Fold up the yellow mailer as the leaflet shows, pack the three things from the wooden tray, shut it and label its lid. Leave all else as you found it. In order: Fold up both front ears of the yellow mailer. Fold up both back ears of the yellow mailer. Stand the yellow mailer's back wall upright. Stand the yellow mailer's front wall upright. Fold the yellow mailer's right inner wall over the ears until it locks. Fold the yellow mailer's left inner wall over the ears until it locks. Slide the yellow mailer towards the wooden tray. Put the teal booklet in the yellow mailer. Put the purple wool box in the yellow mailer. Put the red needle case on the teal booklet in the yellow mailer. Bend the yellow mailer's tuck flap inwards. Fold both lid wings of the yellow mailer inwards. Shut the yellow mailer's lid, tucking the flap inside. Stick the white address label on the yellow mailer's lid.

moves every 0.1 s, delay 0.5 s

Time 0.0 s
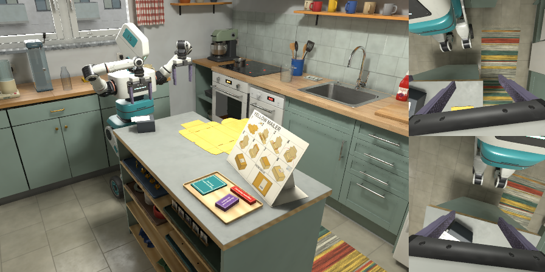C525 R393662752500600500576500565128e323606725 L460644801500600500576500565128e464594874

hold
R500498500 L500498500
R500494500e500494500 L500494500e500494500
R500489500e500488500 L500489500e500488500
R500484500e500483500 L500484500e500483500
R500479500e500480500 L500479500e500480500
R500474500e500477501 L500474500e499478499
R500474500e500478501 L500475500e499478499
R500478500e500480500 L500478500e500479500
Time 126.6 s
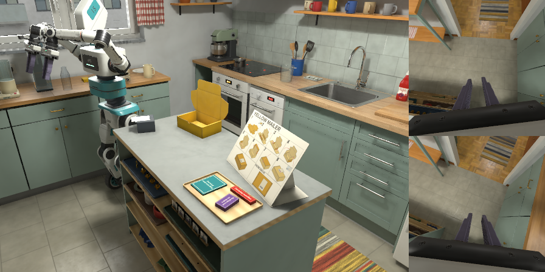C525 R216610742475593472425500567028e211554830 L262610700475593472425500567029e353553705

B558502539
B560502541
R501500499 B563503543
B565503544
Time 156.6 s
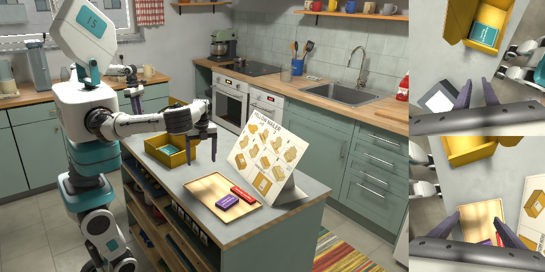C525 R497666547500600500599500514093e475586476 L405656664512598486462492408030e323593686

R529501458500533499496e492513486
R521515468500523500500
R512527482499513500500
R506523492499506499500
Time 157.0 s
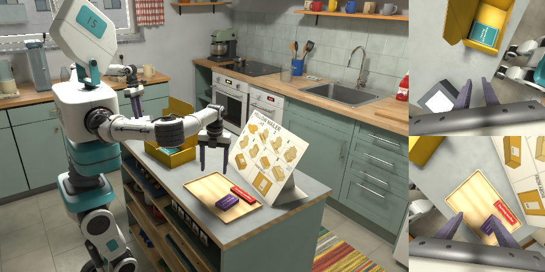C525 R510665527499600500593501462074e469590465 L405656664512598486462492408030e323593686

R503513497499503499500
R501505499
R501502500
hold
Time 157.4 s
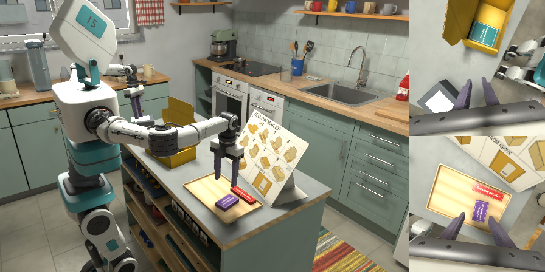C525 R519671513499600500573501432070e467595461 L405656664512598487462492408030e323593686

hold
hold
R501513500501502500500
R502526500501503500500
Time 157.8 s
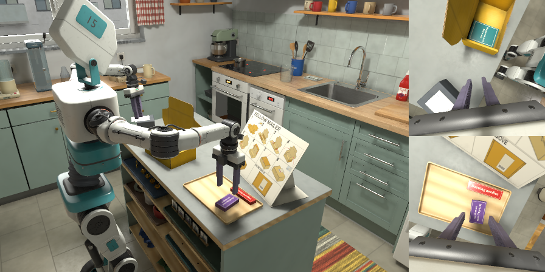C525 R520675512500600500571500430070e467596461 L405656664512598487462492408030e323593686

R502528500500502500500
R501523500
R500523500
R500525500
R500517500
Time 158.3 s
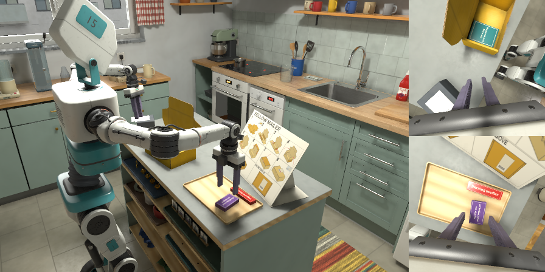C525 R521678512500600500570500428070e468597461 L405656664512598487462492408030e323593686

hold
hold
R500500500500500500460
R500500500500500500460
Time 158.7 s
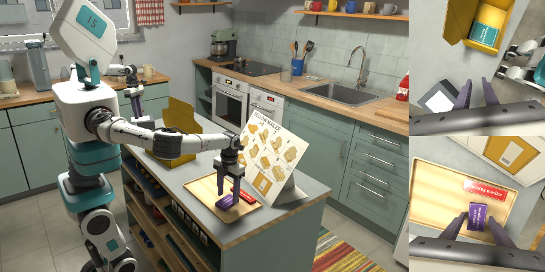C525 R521689512500600500569500428070e470599463 L405656664512598487462492408030e323593686

R500500500500500500460
R500500500500500500460
R500500500500500500490
R500500500500500500490
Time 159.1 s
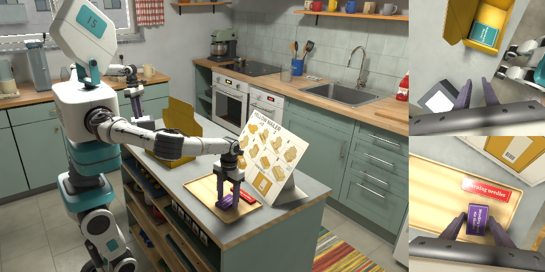C525 R521692512500600500569500428070e470599464 L405656664512598487462492408030e323593686

R500500500500500500490
hold
hold
hold
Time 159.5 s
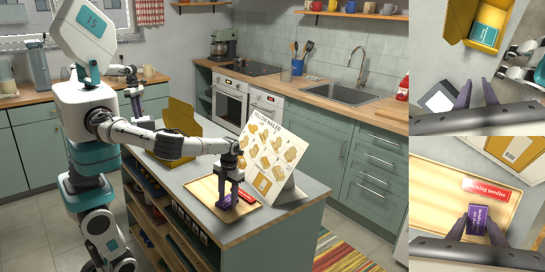C525 R521692512500600500569500428054e470599464 L405656664512598487462492408030e323593686

hold
R500489500
R500476500
R500462501
R498453502500499500500
R494453510500491500500
R488461519499482501500
R483477526499476501500
R480491530500472501500
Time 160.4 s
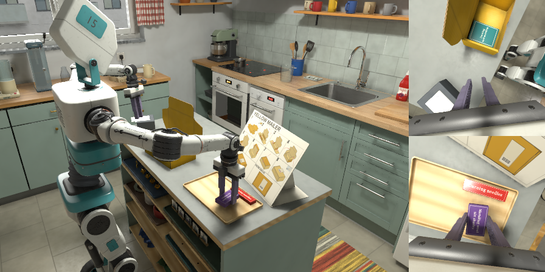C525 R521683512500600500569500428054e468598462 L405656664512598487462492408030e323593686

R479499532500470501500
R479501533500470500500
R479500533500470500500
R480500532501470500500e509491517
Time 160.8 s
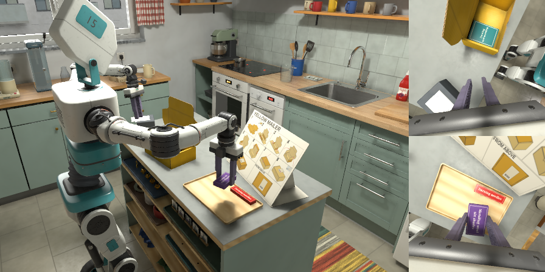C525 R516666520500600500584500446054e468595462 L405656664512598487462492408030e323593686

R480500532501470501500e509493517
R479500532500470501500e510494520
R479501532500470500500
R480500532501470500500
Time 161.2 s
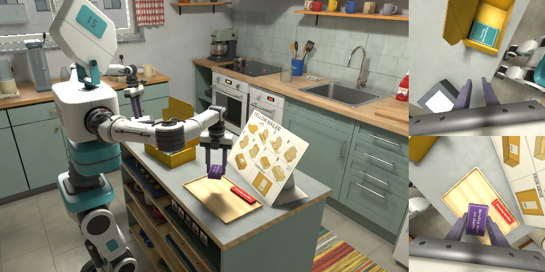C525 R507666534500600499599499488054e472593468 L405656664512598487462492408030e323593686

R479500532501470501500
R479500532500470501500
R479500532500470500500
R480500532501470500500e507495530
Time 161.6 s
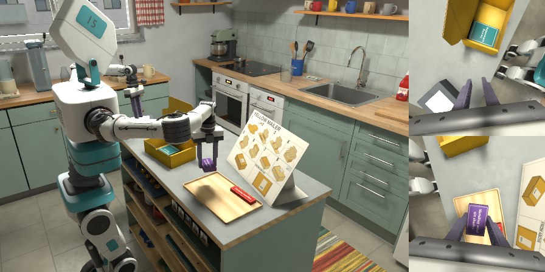C525 R498666548500600499594500534054e476590477 L405656664511598487462492408030e323593686

R480500532501470500500e506495531
R480500532500471500500e505496531
R479500532500471500500
R479500532501470500500
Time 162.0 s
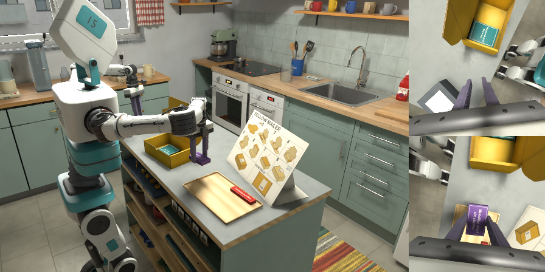C525 R489666562500600499569501572054e481588488 L405656664512598487462492408030e323593686

R480500532501470500500
R480500532500470500500
R479500532500470500500
R479500532501470500500
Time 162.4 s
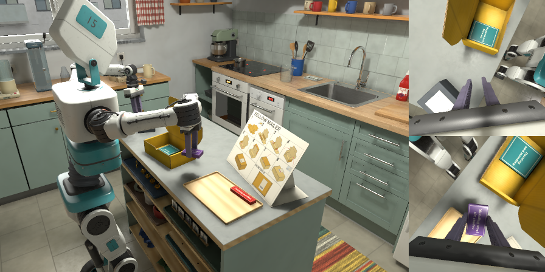C525 R481666576500600499531501595054e483587502 L405656664511598487462492408030e323593686

R480501532501470500500e495500533
R480501532500471500500
R483505527500475500500
R487510522500480500500
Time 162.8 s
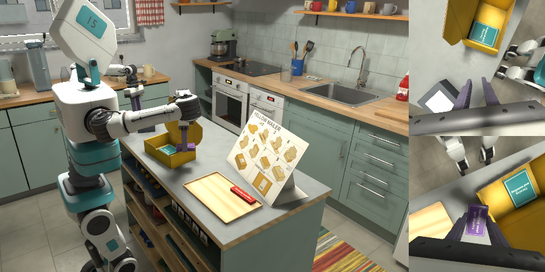C525 R472666590500600499485501599054e483587517 L405656664512598487462492408030e323593686

R492509514501487500500
R496504507501494500500
R498501503501497500500
R499501501
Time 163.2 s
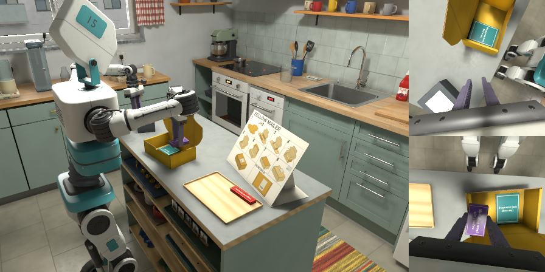C525 R463668603500600499445501584054e481588532 L405656664512598487462492408030e323593686

hold
hold
hold
R501518501
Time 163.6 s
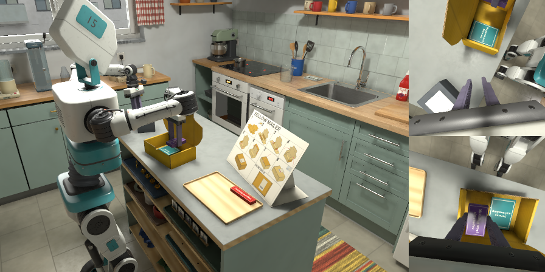C525 R461670608500600500435500576054e480590536 L405656664512598487462492408030e323593686

R502536503
R502544503
R501540503
R500530501
R500518500
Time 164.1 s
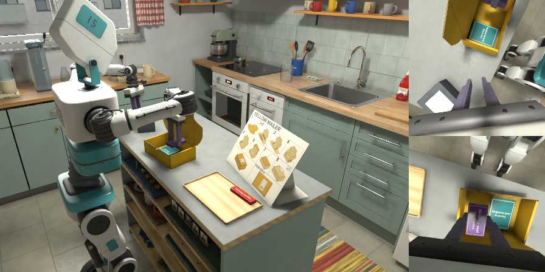C525 R461671608501600501434500576054e480592536 L405656664512598487462492408030e323593686

R501509500
R500504500500500500510
R500502500500500500509
hold
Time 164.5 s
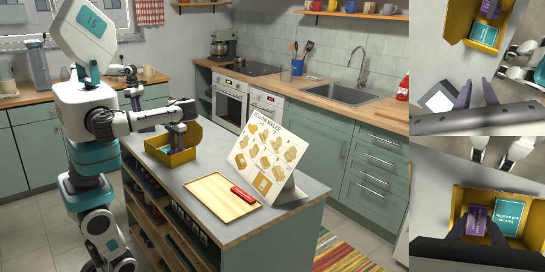C525 R461689609500600500434500576054e480601539 L405656664512598487462492408030e323593686

hold
hold
hold
hold
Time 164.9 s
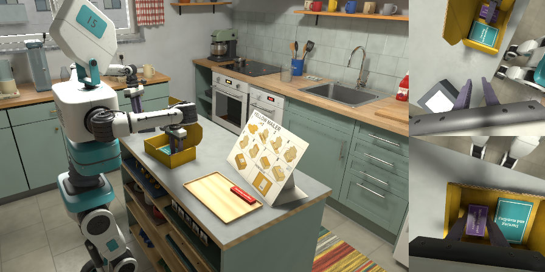C525 R461693609500600500434500576054e480603539 L405656664512598487462492408030e323593686

hold
R499477499
R499454498500501500500e501471493
R502446493500503500500
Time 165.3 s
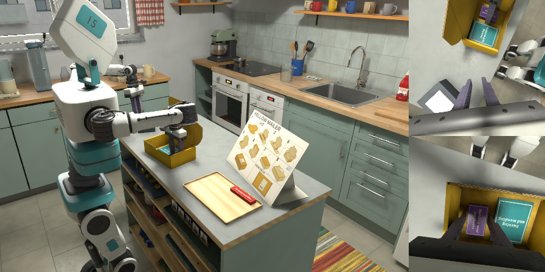C525 R461693609500600500435500576063e480603539 L405656664512598487462492408030e323593686

R508452486499506501500
R520468476499513501500
R531485466499519500500
R537495461500522500500
R538497460500523500500
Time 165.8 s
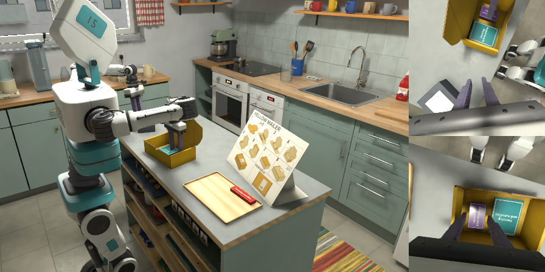C525 R462677607501600501436500577063e480593536 L405656664512598487462492408030e323593686

R538498460499523500500
R537499460499523500500e500498462
R537499461499523500500
R538498461500522500500
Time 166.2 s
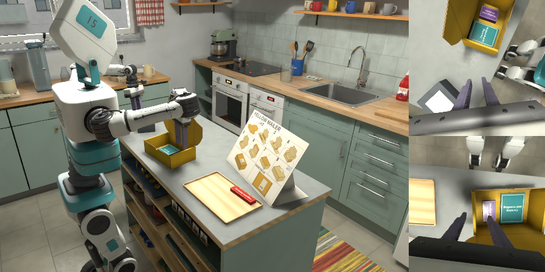C525 R473668594500600501458500591063e483589520 L405656664512598486462492408030e323593686

R538498460500522500500
R538498460499523500496
R538498461499523500500
R537498461500522499492e494501478
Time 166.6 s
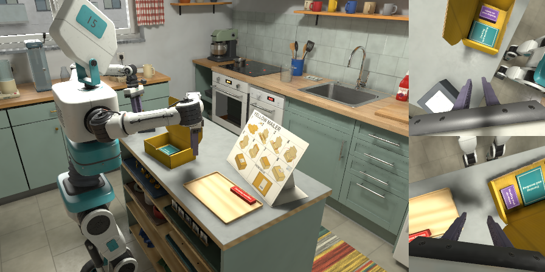C525 R490667577500600500491500600063e483589502 L405656664512598486462492408030e323593686

R537498461500522499500e493499479
R537498461499523500497
R538499461499523500500
R538499460499522499497
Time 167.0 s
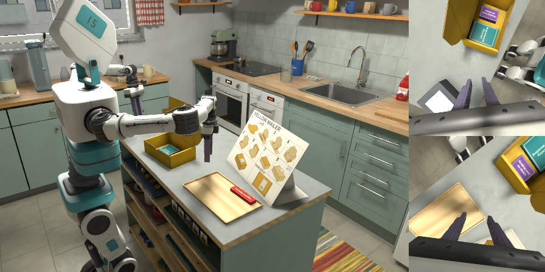C525 R506666559499600500526500597063e481591489 L405656664512598486462492408030e323593686

R537498460500522499500
R535501463500521499500
R526515473499516500500
R515527485499509500500
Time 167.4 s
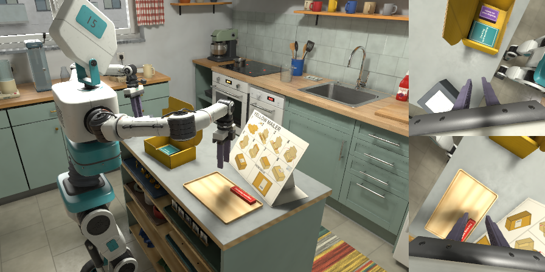C525 R522665542499600500557500582052e479592481 L405656664512598487462492408030e323593686

R507524493499504499500
R503513497
R502505499
hold
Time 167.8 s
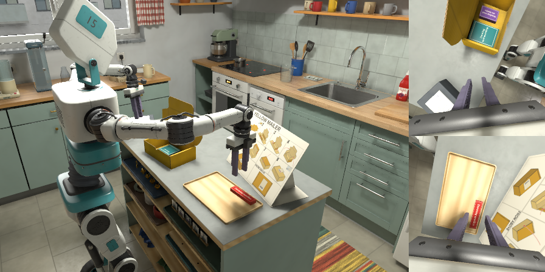C525 R537667527499600500579500562049e479594480 L405656664512598487462492408030e323593686

hold
hold
R499513499
R498527499
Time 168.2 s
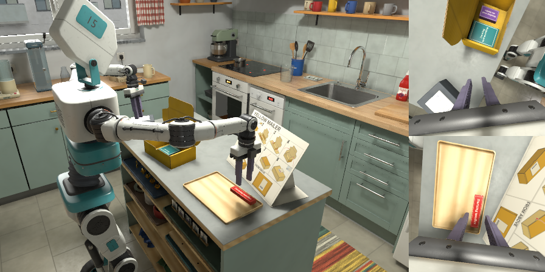C525 R539675524500600500581501559049e479597480 L405656664512598487462492408030e323593686

R499530499e500507501
R500525500e502505504
R500520500
R500515500
R500508500
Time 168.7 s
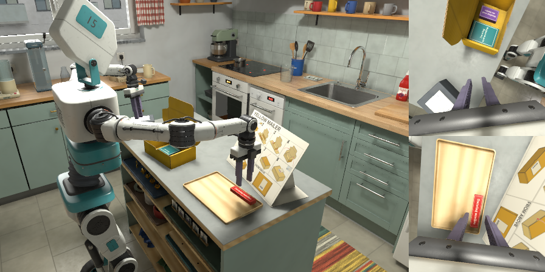C525 R538678524500600499581500559049e479599480 L405656664512598487462492408030e323593686

hold
hold
R500500500500501500460
R500500500500501500460
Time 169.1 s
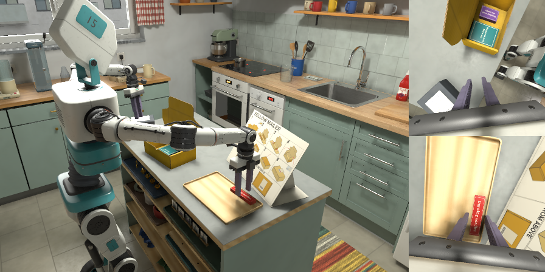C525 R538689524500600499581501559049e480602482 L405656664512598487462492408030e323593686

R500500500500500500460
hold
R500500500500500500460
R500500500501500500490
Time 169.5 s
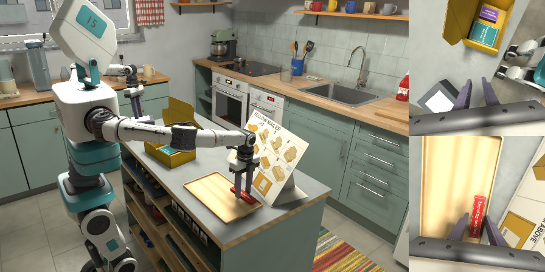C525 R538690524500600499581500559049e480602482 L405656664512598487462492408030e323593686

R500500500500500500490
R500500500500500500490
hold
hold
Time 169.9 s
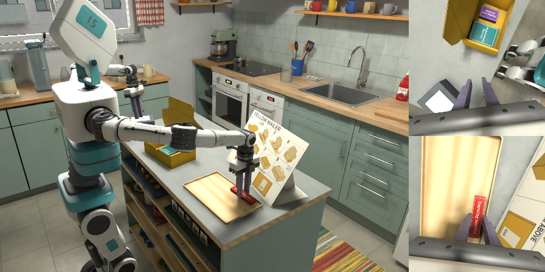C525 R538690524500600499581500559031e480602482 L405656664512598487462492408030e323593686

hold
hold
hold
R500489500
R500476500
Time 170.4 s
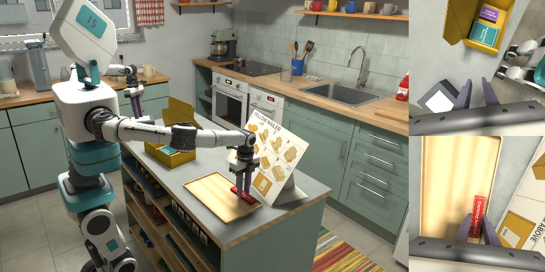C525 R538690524500600500581500559031e480602482 L405656664512598487462492408030e323593686

R500462500
R498454501500499500500
R492454509500496500500
R484460518499492501500
R474476528499487501500
R468491535500484501500e500491504
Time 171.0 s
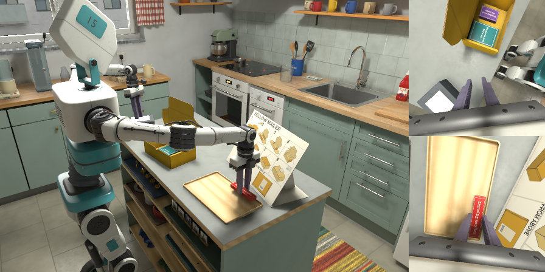C525 R538681524500600500581500559031e479599480 L405656664512598487462492408030e323593686

R465498537500483500500
R464500538500482501500
R464500539501482501500
R465501538501483501500
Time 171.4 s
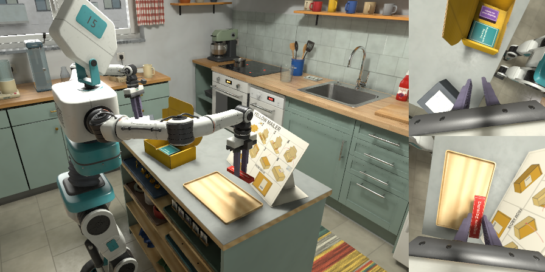C525 R532664532500600500574500568031e478593479 L405656664512598487462492408030e323593686

R465501538500483500500
R465500539500482500500e506495523
R464500538500482501500e505492525
R464500538500482501500
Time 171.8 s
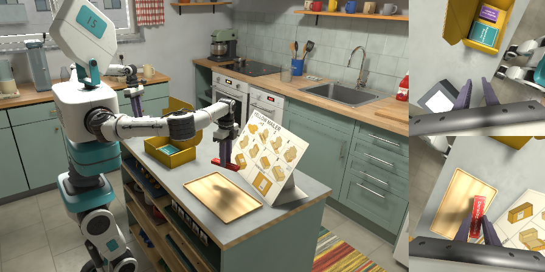C525 R516664548500600500553500585031e479591483 L405656664512598487462492408030e323593686

R465500538501482501500
R465500538501483501500
R465500538501483500500
R464501538500482500500
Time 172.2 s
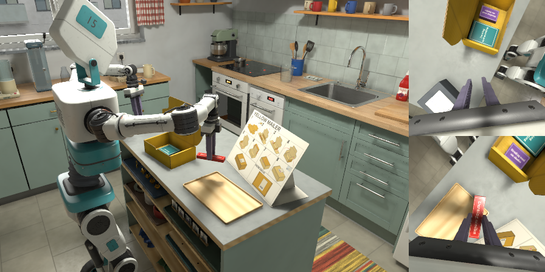C525 R501664565500600499529501596031e482589493 L405656664512598487462492408030e323593686

R464500539500482500500e498496540
R465500538500483500500e495495541
R465500538501483500500
R465500538501482501500
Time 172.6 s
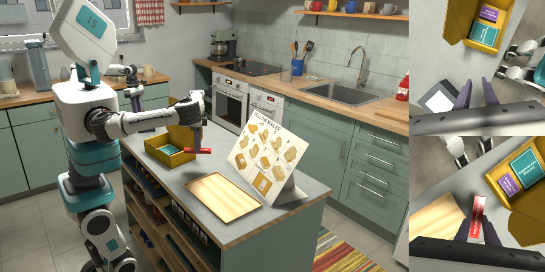C525 R486664582500600500502500600031e484588507 L405656664511598487462492408030e323593686

R465500538501482501500
R464500538501482500500
R464500539501482500500
R466501537500483500500
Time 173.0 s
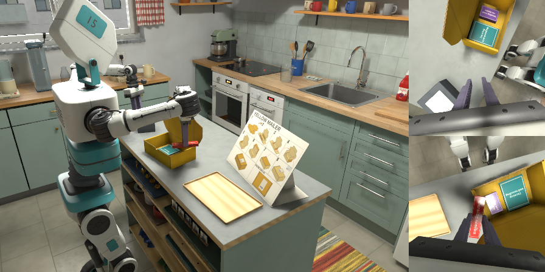C525 R470664598501600499476501597031e482586525 L405656664511598487462492408030e323593686

R471506532500486500500
R478510525501489500500
R486508516501493500500
R494504508501496500500
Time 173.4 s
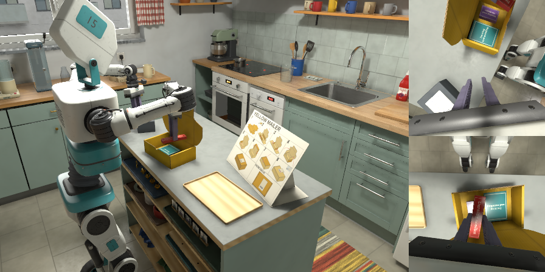C525 R455664615500600500450500587031e476588544 L405656664511598487462492408030e323593686

R498502503
R499501501
hold
hold
